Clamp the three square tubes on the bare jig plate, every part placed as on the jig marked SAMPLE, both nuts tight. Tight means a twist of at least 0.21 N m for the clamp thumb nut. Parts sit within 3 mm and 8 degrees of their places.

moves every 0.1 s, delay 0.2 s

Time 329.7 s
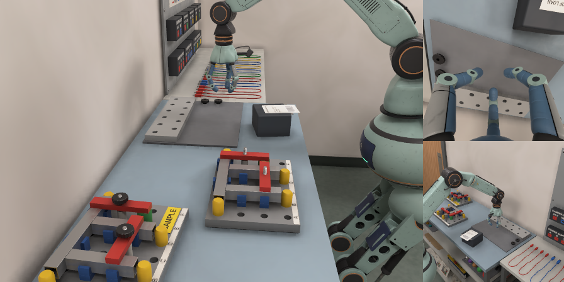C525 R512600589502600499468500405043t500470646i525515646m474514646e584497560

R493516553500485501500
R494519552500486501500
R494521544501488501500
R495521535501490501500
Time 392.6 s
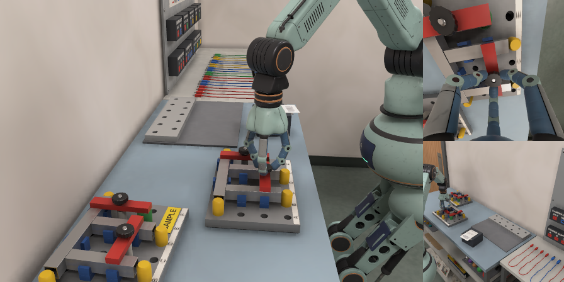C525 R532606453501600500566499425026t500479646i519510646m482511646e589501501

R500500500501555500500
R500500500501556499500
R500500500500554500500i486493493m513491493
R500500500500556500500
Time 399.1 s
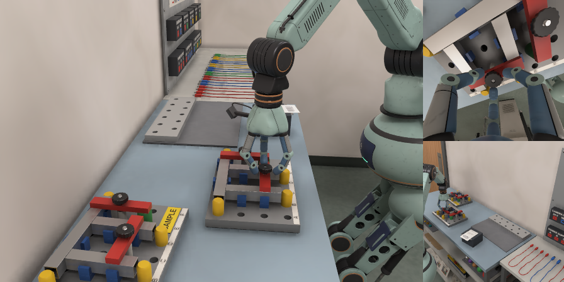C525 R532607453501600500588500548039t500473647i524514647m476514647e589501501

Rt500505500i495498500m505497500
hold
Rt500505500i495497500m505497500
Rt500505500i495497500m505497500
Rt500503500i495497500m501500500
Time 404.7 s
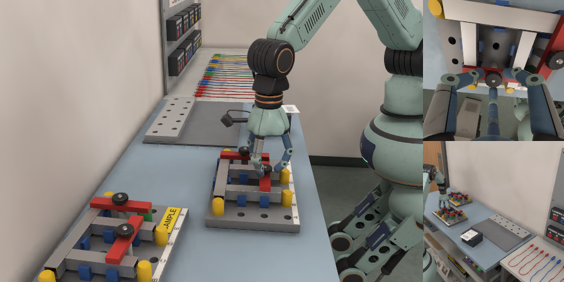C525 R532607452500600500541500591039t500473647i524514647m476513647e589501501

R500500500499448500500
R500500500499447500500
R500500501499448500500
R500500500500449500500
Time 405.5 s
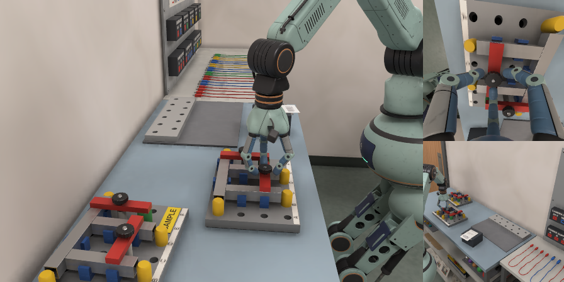C525 R532607452500600500414500551039t500473647i524514647m476513647e589501501

R500500500500447500500
R500500500500448500500
R500500500499449501500
R500500500499448500500
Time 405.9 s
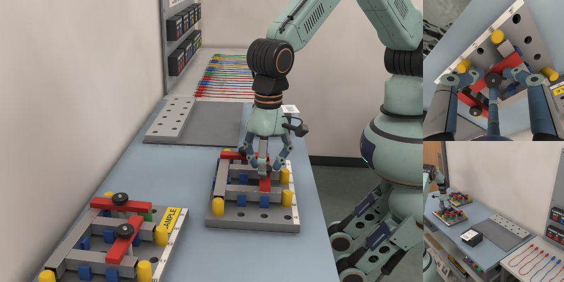C525 R532607452501600500406500466039t500473647i524514647m476513647e589501501

R500500500500447500500
R500500500500448500500
R500500500500448500500
R500500500499449501500
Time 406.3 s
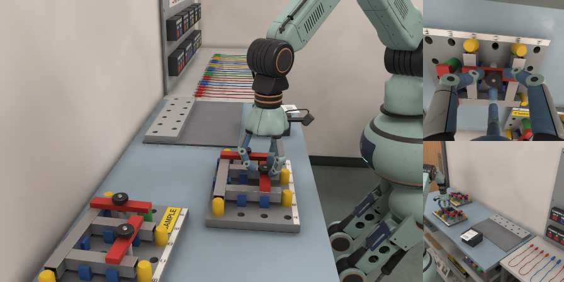C525 R532607452501600500457500410039t500473647i524514647m476513647e589501501

R500500500499448501500
R500500500500448500500
R500500500500448500500
R500500500500449500500
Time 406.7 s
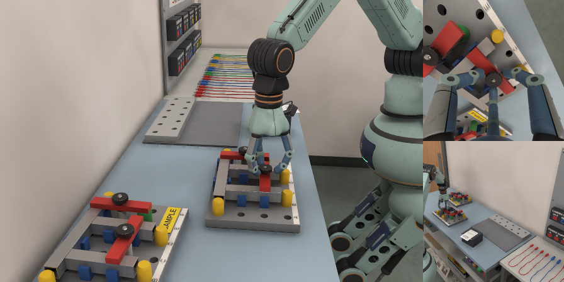C525 R532607453500600499533499406039t500473647i524514647m476513647e589500502

R500500500500449501500
R500500500499449501500
R500500500499448500500
R500500500500448500500
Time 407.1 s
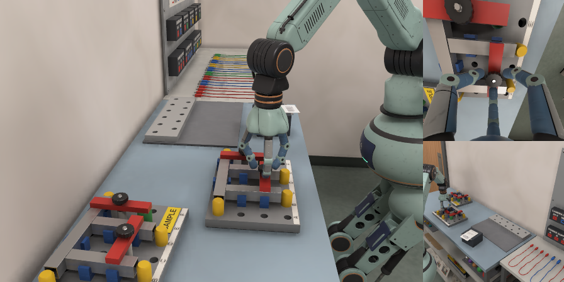C525 R532607452500600500590500456039t500473647i524514647m476513647e589501501

R500500500500448501500
R500500500500451501500
R500500500500470500500
R500500500500490500500
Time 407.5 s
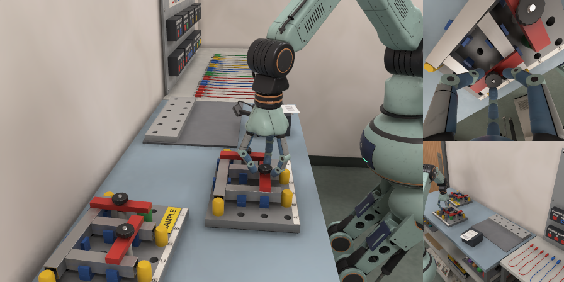C525 R532607453500600500595500532039t500473647i524514647m476513647e589501501

hold
hold
Rt500505500i496497500m506497499
hold
Rt500505500i496497500
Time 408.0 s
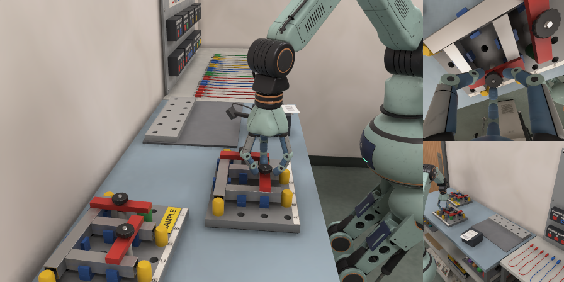C525 R532607453500600500588500548039t500473647i524514647m476513647e589501501

Rt500505500i495497500m502499500
Rt500505500i495498500m500501500
Rt500501499i498499499m502499499
Rt500505498i494496497m508496497
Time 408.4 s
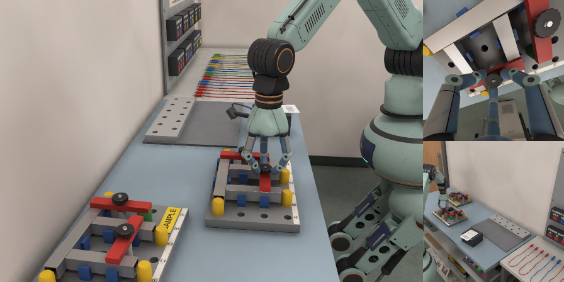C525 R532607452500600500588500548029t500478647i520511647m480511647e589501501

Rt500508496i490494495m512493495
R500500500500504500500m511494495
R500500500500523500500
R500500500500544499500
R500500500500554499500i489494494m510493495
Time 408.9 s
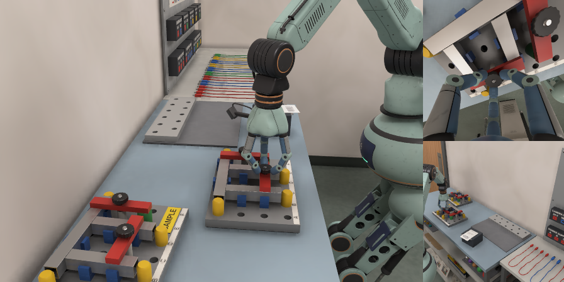C525 R532607452500600500589500546026t500479646i518510647m481511646e589501501

R500500500500556500500t500509496i487494494m511492495
R500500500501556500500t500510496i486493493m512491494
R500500500501555499500
R500500500500555500500i486494493m512491494
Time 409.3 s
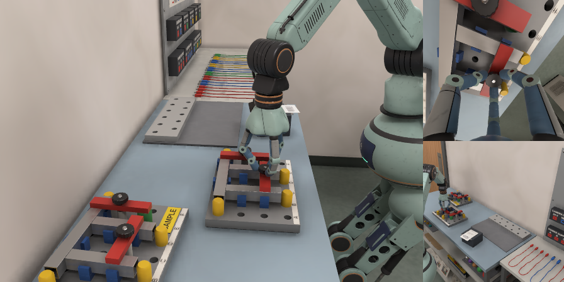C525 R532607453500600499593500464026t500480646i519510646m482511646e589501501

R500500500500555500500
R500499500500556500500
R500500500500557499500
R500500500500556499500
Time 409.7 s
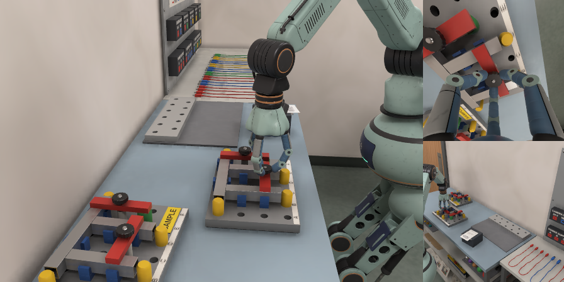C525 R532607453500600499537499407026t500480646i518510646m482511646e589501501

R499500500501556499500
R499500500501555500500
R500500500500555500500
R500500500500555500500
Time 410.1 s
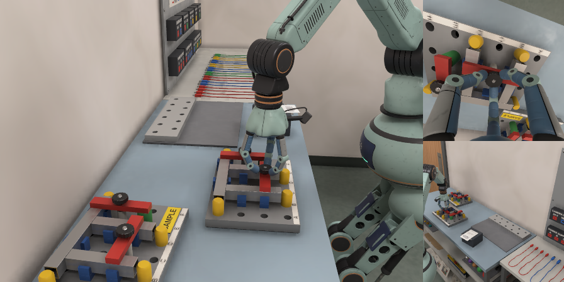C525 R532607453501600500455500411026t500479646i519510646m482511646e589501501

R499500500500557500500
R500500500500556500500m511490494
R500499500500555499500
R499500500500555499500
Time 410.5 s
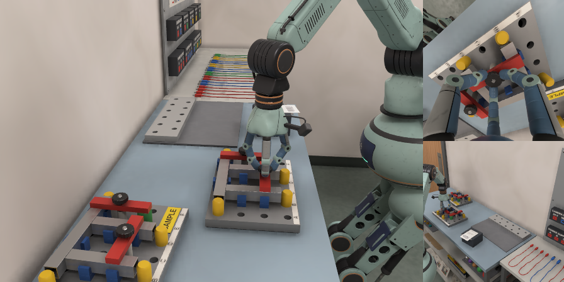C525 R532607452500600500404500473026t500479646i519510646m482511646e589501501

R500500501501556500500
R500499501501556500500
R500500500500555500500
R500500500500556500500
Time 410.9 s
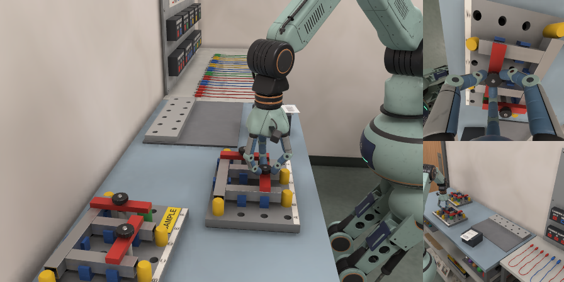C525 R532607452500600500415500553026t500479647i518510646m481510646e589501501

R500499501500556500500
R500500500501555500500
R500500500501556500500
R500500500500555500500
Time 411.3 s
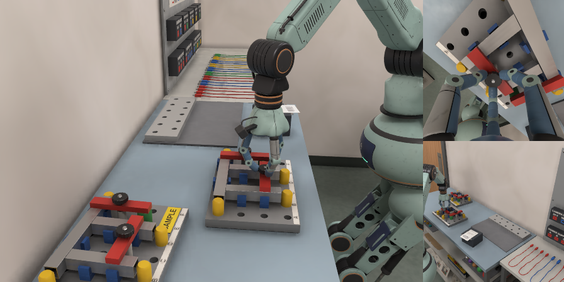C525 R532607453500600499483501599026t500479647i518510646m481510646e589501501

R500500500500553500500
R500500500500533500500
R500500500500512500500
hold
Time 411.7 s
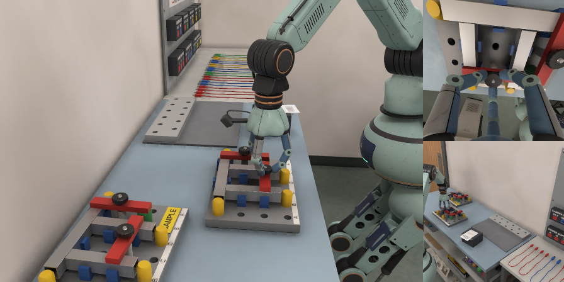C525 R532607453500600499556500583026t500479647i518510646m481510646e589501501

hold
Rt500509496i490496496m509494495
Rt500503499i497498499m503498499
Rt500499500i501500500m499500500
Rt500497500i503501500m497501500
Rt500495500i504502500m496502500
R500500500
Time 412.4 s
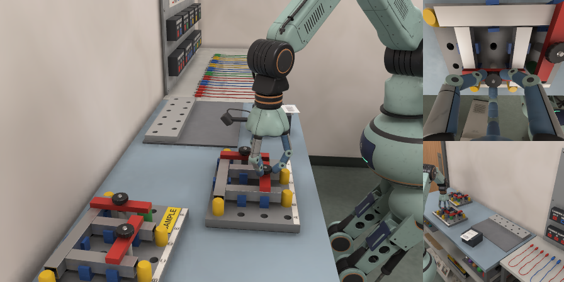C525 R532607453500600499560501580029t500478647i519511646m480511647e589501501

Rt500497500i502502500
Ri501501500m499501500
R500500500500496500500i501501500m500501500
R500500500500477500500m500501500
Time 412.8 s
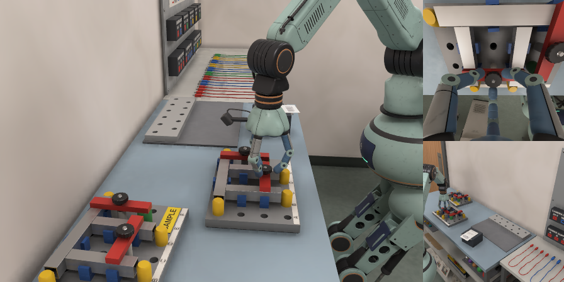C525 R532607453500600499560500580037t500473647i523513646m476512646e589501501

R500500500500457500500
R500500500500446500500
R500500500500445500500
R500500500499444500500
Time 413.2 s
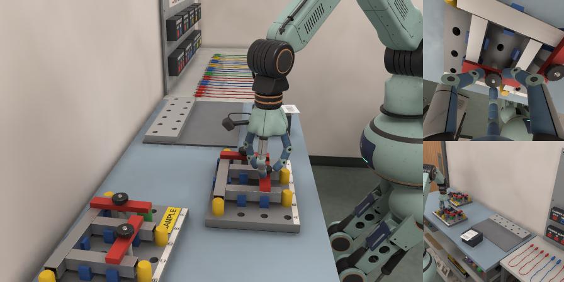C525 R532607453500600499530500596038t500473647i523513646m476513647e589501501

R500500500499444500500
R500500500499444501500
R500500500500445501500
R500500500500445500500
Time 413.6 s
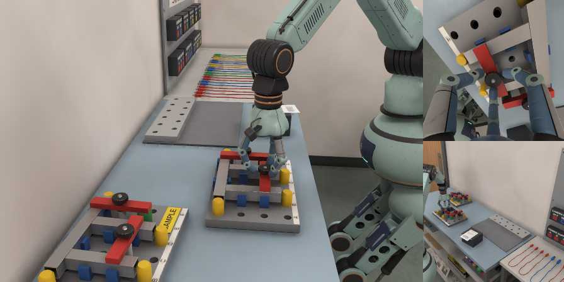C525 R532607452500600499440501580038t500473647i523513646m476513647e589501501

R500500500500445500500
R500500500499445500500
R500500500499445500500
R500500500500445500500
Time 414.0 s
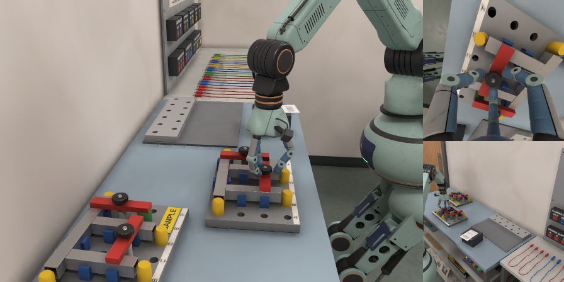C525 R532607453500600500402500519038t500473647i523513646m476513647e589501501

R500500500500445500500
R500500500500445500500
R500500500500444501500
R500500500499444501500
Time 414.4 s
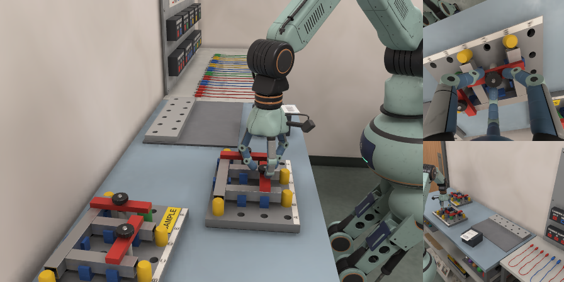C525 R532607452501600500426500433038t500473647i523513646m476513647e589501501

R500500500499444500500
R500500500500444500500
R500500500500444500500
R500500500500444500500
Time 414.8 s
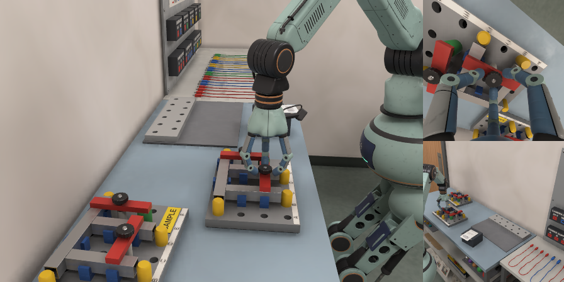C525 R532607453500600499500499400038t500473647i523513646m476513647e589501501

R500500500500445501500
R500500500499445501500
R500500500499445500500
R500500500500445500500
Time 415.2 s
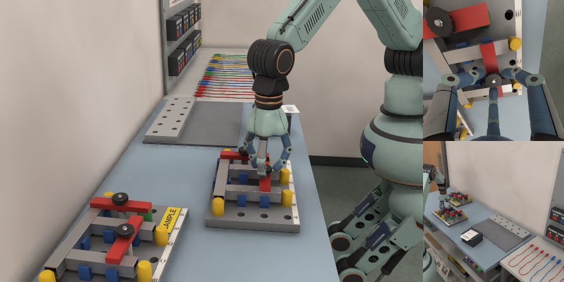C525 R532607452500600500575500434038t500473647i523513646m476513647e589501501

R500500500500445501500
R500500500500445501500
R500500500500448500500
R500500500500468500500
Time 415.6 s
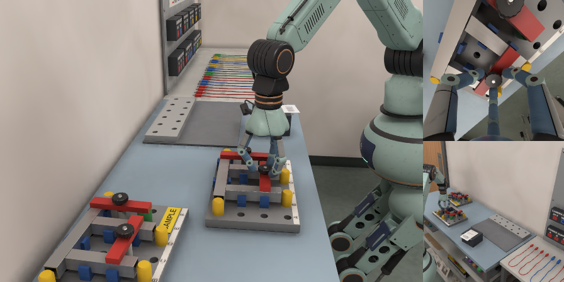C525 R532607453500600500599500511038t500473647i523513646m476513647e589501501

hold
R500500500500498500500
hold
R500500500
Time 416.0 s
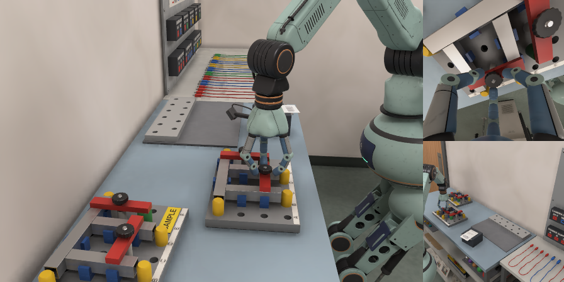C525 R532607453500600500588500548038t500473647i523513646m476513647e589501501

Rt500505500i496498500m504498500
hold
Rt500505500i496498500m504498500
Rt500505500i496498500m504498500
Rt500501500i496498500m502499500
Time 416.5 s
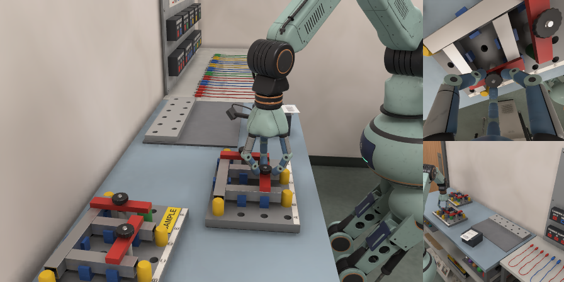C525 R532607453500600500588500548031t500477647i520512646m479512647e589501501

Rt500503499i498499499m503498499
Rt500507497i493496496m508495496
R500500500t500511495i488493493m513492493
R500500500500504500500t500512495i487492493m514492493
R500500500500523500500t500511495
R500499500500544500500
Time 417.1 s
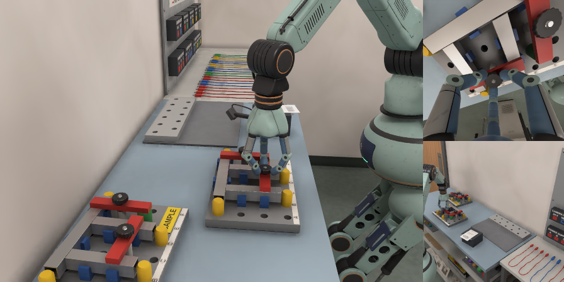C525 R532607453500600500588500547027t500479646i518511646m481511646e589501501

R500499500500553500500
R500499500500555500500i487494494
R500499500500556499500
R500499500500555499500
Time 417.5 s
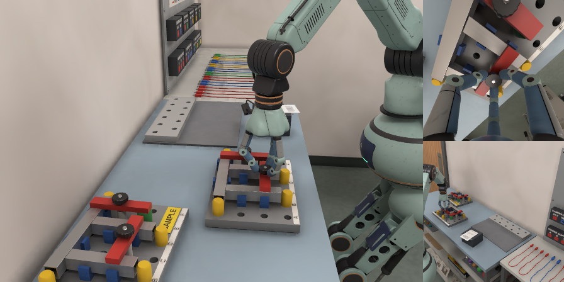C525 R532607452500600500599500485026t500480646i519510646m482512646e589501501

R500499500501555500500
R500499500501556500500i486494494m512490494
R500500500500556500500
R500499500500556499500
